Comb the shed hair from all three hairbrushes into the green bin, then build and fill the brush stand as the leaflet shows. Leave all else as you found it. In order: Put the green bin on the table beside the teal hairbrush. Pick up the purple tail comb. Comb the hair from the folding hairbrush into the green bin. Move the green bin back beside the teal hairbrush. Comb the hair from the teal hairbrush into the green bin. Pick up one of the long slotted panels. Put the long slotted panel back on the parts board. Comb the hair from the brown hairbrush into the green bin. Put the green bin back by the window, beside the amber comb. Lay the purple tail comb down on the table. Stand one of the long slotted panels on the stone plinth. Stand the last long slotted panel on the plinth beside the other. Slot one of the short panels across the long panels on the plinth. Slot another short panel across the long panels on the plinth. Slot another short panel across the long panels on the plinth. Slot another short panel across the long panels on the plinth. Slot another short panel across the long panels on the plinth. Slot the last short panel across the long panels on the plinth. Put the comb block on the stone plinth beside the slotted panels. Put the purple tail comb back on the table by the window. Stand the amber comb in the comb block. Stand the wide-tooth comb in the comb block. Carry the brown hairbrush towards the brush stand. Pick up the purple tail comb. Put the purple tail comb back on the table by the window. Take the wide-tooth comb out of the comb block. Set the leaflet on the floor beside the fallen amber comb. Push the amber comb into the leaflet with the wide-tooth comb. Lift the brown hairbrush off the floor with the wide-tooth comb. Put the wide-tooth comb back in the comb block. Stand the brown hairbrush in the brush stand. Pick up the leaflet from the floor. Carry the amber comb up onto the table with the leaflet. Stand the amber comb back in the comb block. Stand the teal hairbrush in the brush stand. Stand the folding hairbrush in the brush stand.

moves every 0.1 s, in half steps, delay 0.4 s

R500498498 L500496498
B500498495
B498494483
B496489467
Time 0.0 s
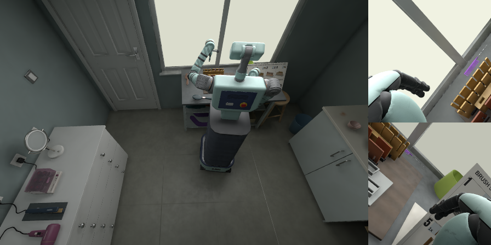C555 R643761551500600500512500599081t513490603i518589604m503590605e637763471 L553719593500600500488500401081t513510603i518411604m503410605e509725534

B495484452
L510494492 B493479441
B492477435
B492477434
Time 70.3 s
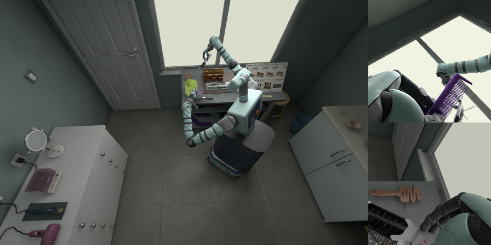C555 R546733608507595469435528570022t513520605i518552605m503558606e609727573 L517745506538540583488591461000t513469604i518458606m503458605e505783398

Ri500496499m501491496
hold
hold
R495500491504500499500 L508502506498502501500
R484504482507502496500 L519510516498504504500
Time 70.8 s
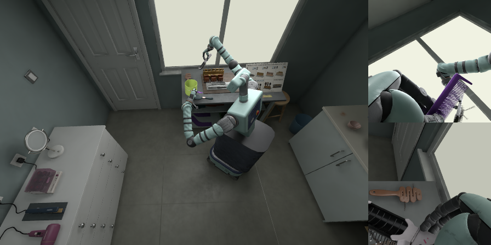C555 R546733608507595468435528570022t513520605i518552605m503558606e609727573 L517745506538540583488591461000t513469604i518458606m503458605e505783398

R473510471512502492500 L532522531498508507500
R460514463518504490500 L542532543495512510500
R450520453522506489500 L553540552493516511500
R445522447522506489500 L559544560492516512500
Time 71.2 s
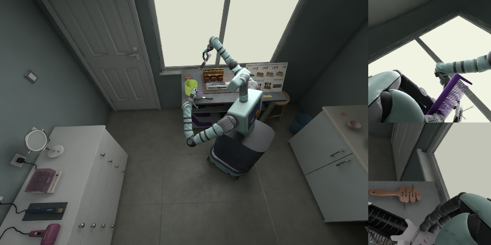C555 R546733608507595470435527571022t513520605i518552605m503558605e609728573 L518746506538541583488591461000t513469604i518458606m503458605e505783398

R442522442519504492500 L562546563492516512500
R445522436515502495500 L561544559492516512500
R453524435506502500500 L551538551493514511500e507498560
R461526439497502505500 L542530543495510510500
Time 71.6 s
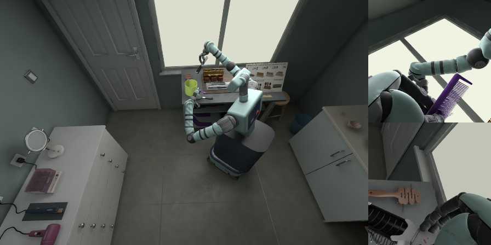C555 R535738599514598484440522577022t513520605i518552605m503558605e604730571 L528755517543547577477588459000t513469604i518458606m503458605e505786408

R473532450494500508500 L528520526497506505500
R483540465495500507500 L516510513497502503500
R493542480t501514496
R499540490 L503498500
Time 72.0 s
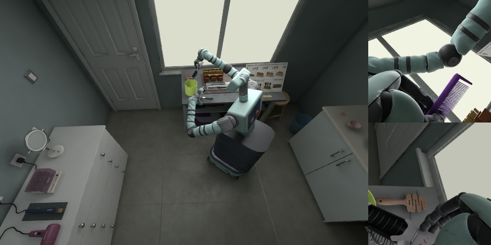C555 R523744586516598491442517580022t513520605i518552605m503558605e596732566 L540765530548554569465584458000t513469604i518458606m503458605e507787422

R502530496498500501500 L502496499
R502518499
hold
R503498497
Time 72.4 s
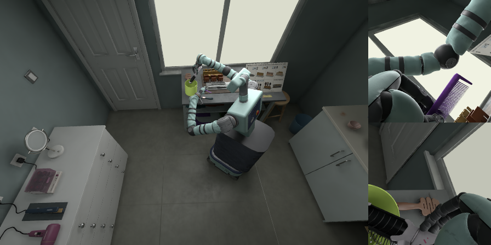C555 R520753580513599489442517579022t513520604i518552605m503558605e595738565 L543767533548556568463583458000t513469604i518458606m503458605e508787427

hold
hold
R503486497498500501500 L500488497497502500500
R506472498498500504500 L499478496492504497500
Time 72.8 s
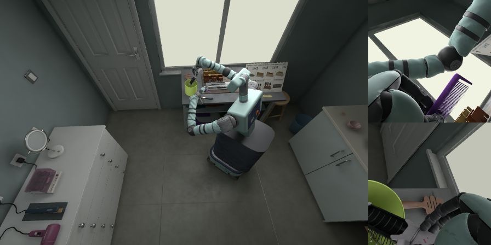C555 R519757580512599488441517579022t514521604i518553605m503558605e596742566 L543767533548556568463583458000t513469604i518458606m503458605e508787427

R509454498498502510500e500490500 L499474496488504495500
R510438497497502515500 L496472495486504496500
R512426495496502517500 L496478495489504496500
R513420497496502520500 L499486496493502498500
R512426495493502522500 L500492497496500498500
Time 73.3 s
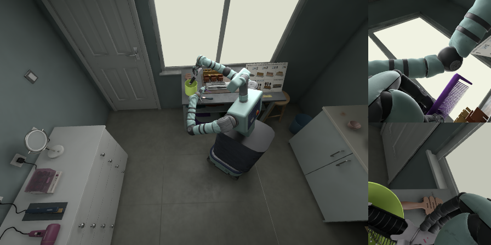C555 R520755580511599487441517579022t514520604i518553605m503558605e596741566 L542765533549557565463582456000t513469604i518458606m503458605e506784427

R512440495491502523500
R508468494492498525500
R503500495494494524500t499513497 Lt501489496i499508497m501504498
R497534497496492520500
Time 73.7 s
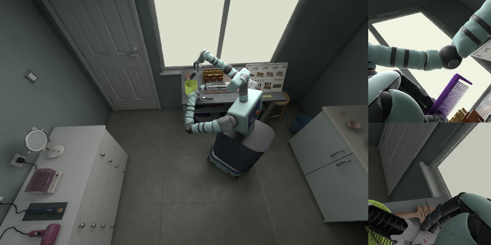C555 R521740580498599484441512580022t513520604i518553605m503558605e598735568 L541762532553561559464579450000t513469604i518458606m503458605e503778428

R492556499497490515500
R490568501501490510500e509572498
R493568501504492505500
R497560500
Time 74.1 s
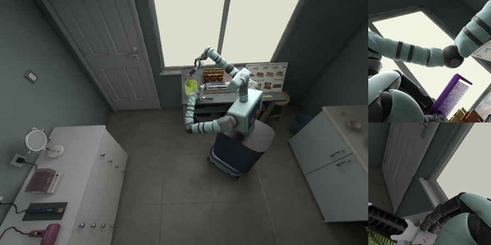C555 R522733579481596479438505578022t513520604i518553605m503558605e603737571 L541761532553561559465579449000t513469604i518458606m503458605e502778428

R500548497501498502500
R502532496
R502518499
R502508499
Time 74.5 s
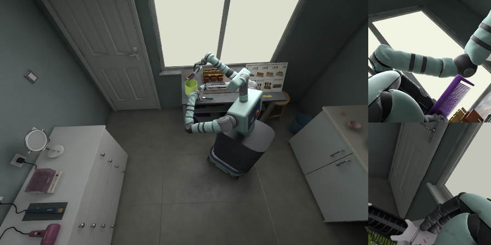C555 R519748579475594477433500574022t513520604i518553605m503558605e606751571 L541762532553561559465579449000t513469604i519459605m503458605e502778428

hold
hold
hold
L500498500504502499500
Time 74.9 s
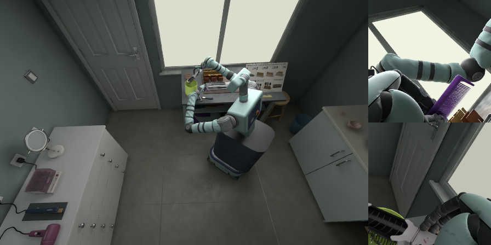C555 R519756579474594478432499573022t513520604i518553605m503558605e609757571 L541761532553561559465579449000t513469604i519459605m503458605e502778428

L498500504507502499500
L497502508510502499500
L495502512514504498500
L496502511513502497500
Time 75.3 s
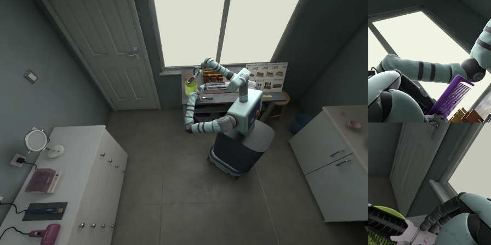C555 R519757579474594478432499573023t513520604i518553605m503558605e609758571 L541761532553561559465579450000t513469604i519459605m503458605e502778428

L500502506509500498500
L500498500
hold
Lt502488497i498506498
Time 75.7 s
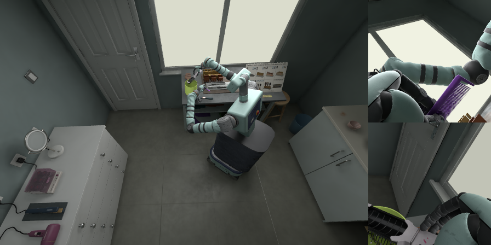C555 R519757579474594478432499573023t513520604i518553605m503558605e609758571 L540762534555555562465583457000t513469604i519459605m503458605e506783431

hold
hold
L502496499498500501500
L503494500495500504500
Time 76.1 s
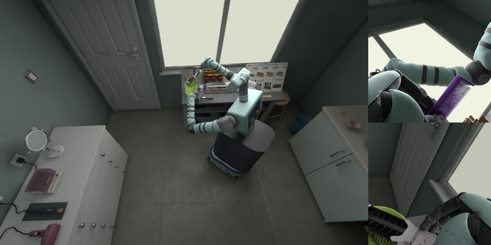C555 R519757579474594478432499573023t513520604i518553605m503558605e609758571 L540763535556553564466585460000t513469604i519459605m503458605e508785432

L503490500491500505500
L503490500487500506500
L500490503490500506500
L495492507492500506500
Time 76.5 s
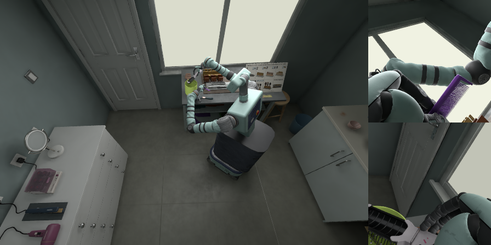C555 R519757579474594478432499573023t513520604i518553605m503558605e609758571 L540763535555554563465584459000t513469605i517458605m503458605e508785432

L489496512
L486500515
L487500516
L487500516500500500500
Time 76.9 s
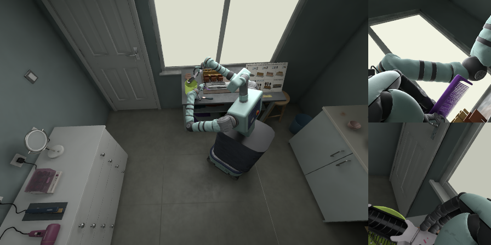C555 R519757579474594478432499573023t513520604i518553605m503558605e609758571 L540761536553561559461579452000t513469605i517458605m503458605e504779433

L485498516
L485498516
L486500515
L487500516
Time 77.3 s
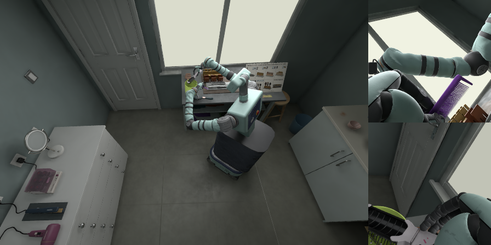C555 R519757579474594478432499573023t513520604i518553605m503558605e609758571 L537762540552562558461578451000t513469605i517458605m503458605e504777436

L485500516
L485500516
L486500515
L486498515t501488495
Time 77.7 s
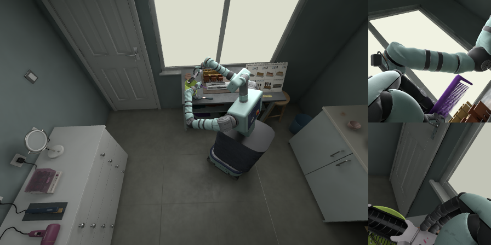C555 R519757579474594478432499573023t513520604i518553605m503558605e609758571 L533763544553562558461578451000t513469605i517458605m503458605e506776440

R502494496 L488498513
L491498511
R499488496 L494500505
R497482497 L498500501
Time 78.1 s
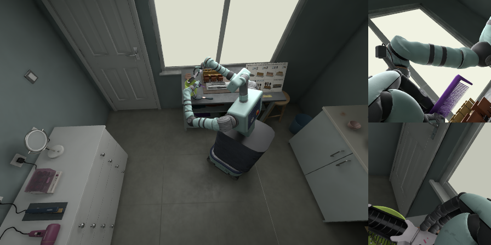C555 R519757579474594478432499573023t513520604i518553605m503558605e609758571 L529763548553562558461578451000t513469605i517458605m503458605e507775444

R496478495t501514497
R495476494 L503498497
R495474494
R496472495 L503498497
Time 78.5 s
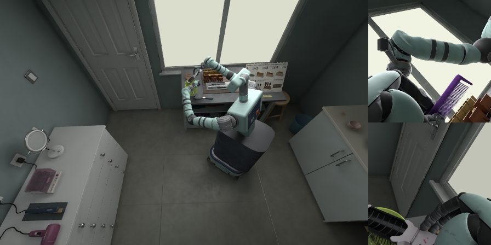C555 R519755579474594478432499573023t513520604i518553605m503558605e608757571 L527764550553563558461578451000t513469604i517458605m503458605e508774447

R495472497 L503500497
R495472497
R496474495 L502500496
R496474495
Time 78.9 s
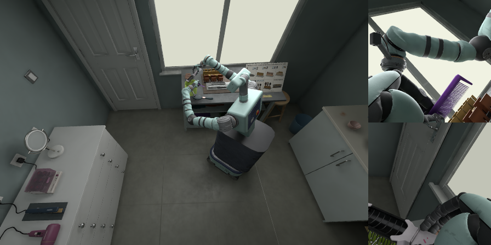C555 R518751579474594477432499573023t513520605i518553605m503558605e606754571 L528764550552563558461578451000t513469604i517458605m503458605e508774447

R496480495 L503498497
R499484496
hold
hold
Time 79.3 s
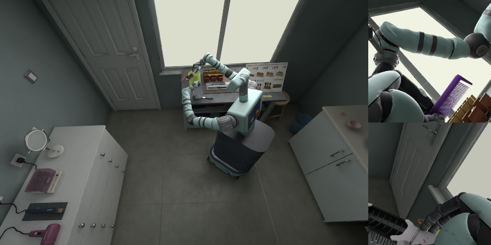C555 R516746578474594477432499573023t514520605i518553605m503558605e604750570 L528765550552563558461578451000t513469604i517458605m503458605e508774447

hold
L502496496
hold
R500496494
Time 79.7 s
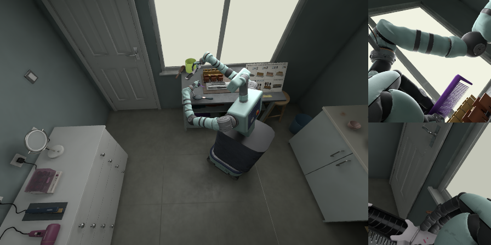C555 R516744578474594478432499573023t514520605i518553605m503558605e602748570 L528765550552563558461578451000t513469604i517458605m503458605e508774447

hold
hold
hold
hold
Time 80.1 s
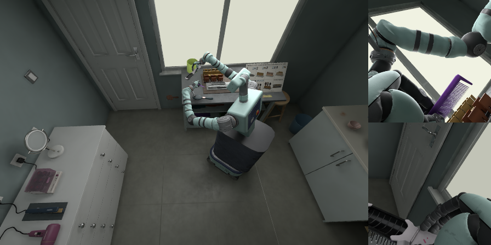C555 R516744578474594478432499573023t514520605i518553605m503558605e603748570 L528765550552563558461578451000t513469604i517458605m503458605e508775446

hold
hold
Rt499514497i499495499
hold
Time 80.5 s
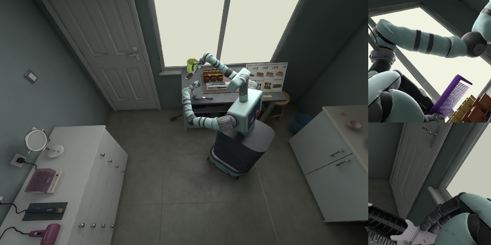C555 R515744578474594478432499573023t514520605i518553605m503558605e602748570 L528765550552563558461578451000t513469604i517458605m503458605e508775446

L499496496
L491496487497496500500
L479494473493490501500t500488495i500507497m500503498e478492468
L460490453487484500500e465484446
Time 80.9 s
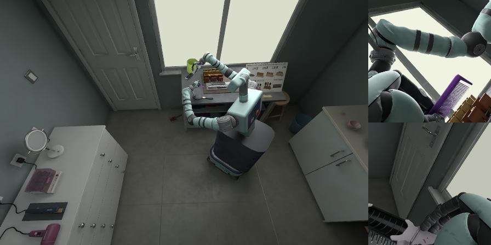C555 R515744578474594478432499573023t513520605i518553605m503558605e602748570 L528765550552563558461578451000t513469604i517458605m503458605e508775446

L444490437484478500500e459480427
L433492428482474500500t501487496i500504499m500503499
L428494422480470501500
L426494419480466501500
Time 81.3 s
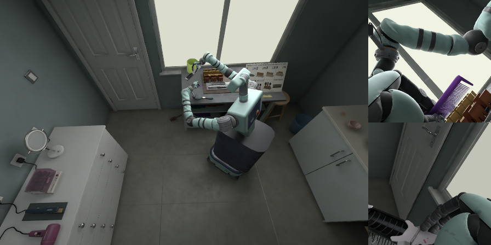C555 R515744578474594478432499573023t513520605i517553605m503558605e602748570 L524765546549565558463576446000t512469604i517459605m503458605e506774443

L426494419482462500500
L430492418484460500500
L434490417484460500500e492434404
L436486415486458502500
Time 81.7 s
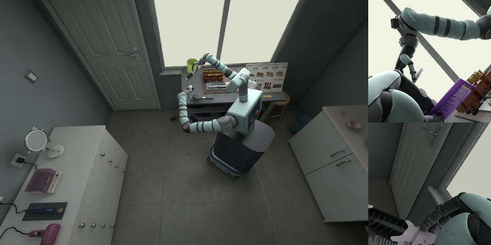C555 R515744578474594478432499573023t513520605i517553605m503558605e602748570 L508764530536573557477567429000t512469604i518459605m503457606e496768423

L437482414487456503500
L440480412490454503500
L443482412491454502500
L442488413491456502500
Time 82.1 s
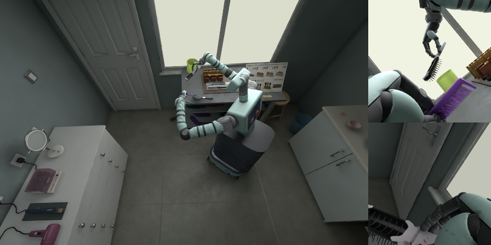C555 R515744578474594478432499573023t513520605i517553605m503558605e602748570 L492763512518581556501557418000t512469604i518459605m503457606e493755400

L440494414491458502500
L437498414493458501500
L437498414493458501500
L442490413493458504500m501505497
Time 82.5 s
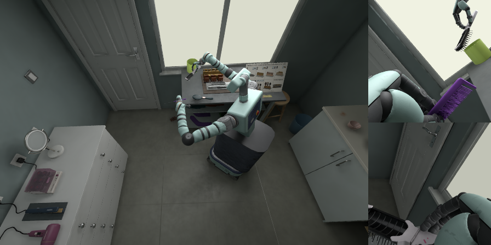C555 R515744578474594478432499573023t513520605i517553605m503558605e602748570 L478760493497585553528552419000t512469604i518459605m503457606e498738380

L446484412492458506500
L455478417492462509500
L463476426493466511500
L473480447497474508500
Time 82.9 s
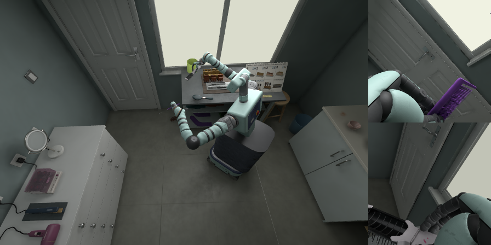C555 R515744578474594478432499573023t513520605i517553605m503558605e602748570 L463760473481587545552548429000t512469604i518459605m503457606e506728368

L483486467497484505500
L494492484497492503500t502487496
L500496494
hold
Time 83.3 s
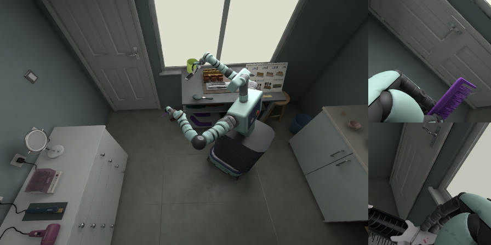C555 R515744578474594478432499573023t513520605i517553605m503558605e602748570 L453755456464587534566549443000t512469604i518459605m503458605e515717362

hold
hold
hold
hold
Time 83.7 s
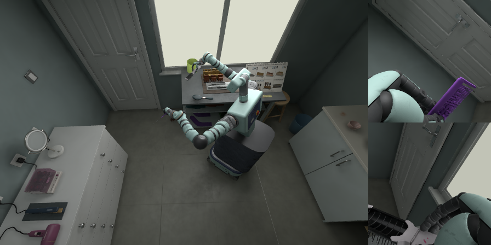C555 R515744578474594478432499573023t513520605i517553605m503558605e602748570 L451754453461587531568550446000t512469604i518459605m503458605e517714361

L504498502
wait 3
R504488499 L506488498
R506468498e509464498 L507470496501500502500e497492497
R507450496501500502500e518436493 L507452496e495486494
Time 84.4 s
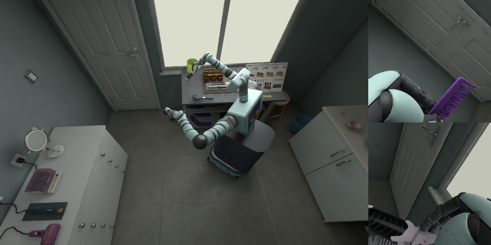C555 R515744578474594478432499573023t513520605i517553605m503558605e602748570 L451755453461587531568549446000t512469604i518459605m503457605e516714361

R510438497e518424487 L506440495e491488492
R506446498e511432485 L505446496e486498496
R501458502e505444485 L502458499e485504497
R498468504e504452483 L500466503t503487495e486506499
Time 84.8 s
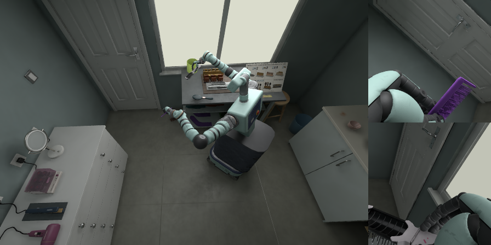C555 R515739578474594478432499573023t513520605i517553605m503558605e603745570 L451750453461587531568550446000t512469604i518459605m503457605e517713361

R498472504e504454483 L500470503e487508500
R501482502499500498500e505462485 L501480502e487512503
R503496500 L503494500e490516506
L503500500e493520504
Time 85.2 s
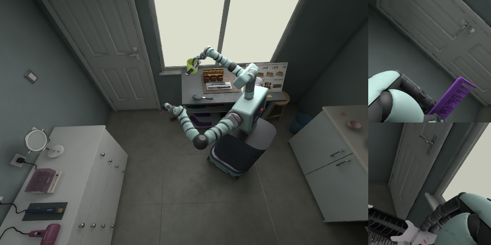C555 R516728577474594478432498573023t513520605i517553605m503558605e606729567 L452740453461587532568550446000t512469604i518459605m503457605e516709359

L501500502499500498500e494512505
hold
hold
B499500498
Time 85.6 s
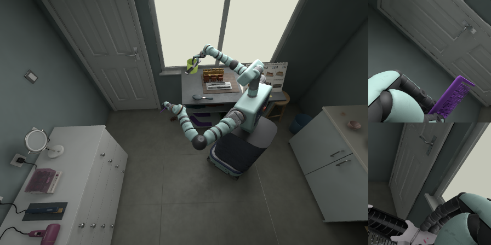C555 R516726577475594478432499573023t513520605i517553605m503558605e608721564 L451737453461587531568550446000t513469604i518459605m503458605e515710359

Rt499514496m501492497 B494502488
B485504472
B477507456
B471509445
